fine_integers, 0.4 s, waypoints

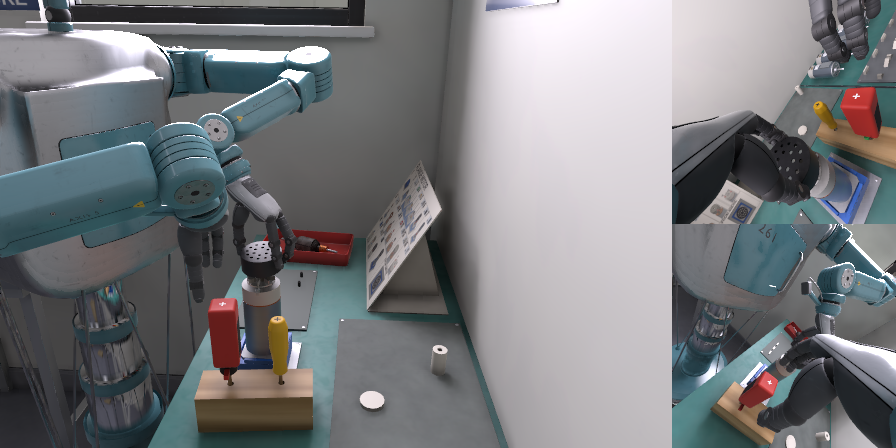R 410 -122 297, -5 4 -100, -48 88 6, 71, tips 15 4 124, 24 90 125, 6 89 125. L 374 62 242, -1 0 -100, -100 -1 1, 68, tips 15 -5 125, 24 -91 128, 6 -87 126. Base. Camera 832 -574 619, -40 83 -38, 90 44 1
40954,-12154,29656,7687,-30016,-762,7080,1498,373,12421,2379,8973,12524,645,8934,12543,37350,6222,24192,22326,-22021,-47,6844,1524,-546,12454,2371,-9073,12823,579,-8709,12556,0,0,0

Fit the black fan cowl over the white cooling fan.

40986,-12095,29632,7684,-30017,-766,7055,1490,403,12422,2382,8952,12525,639,8985,12540,37248,6123,23713,22201,-21944,237,5423,1823,-4771,11567,2203,-8013,12817,606,-6506,12036,-6,-5,-1
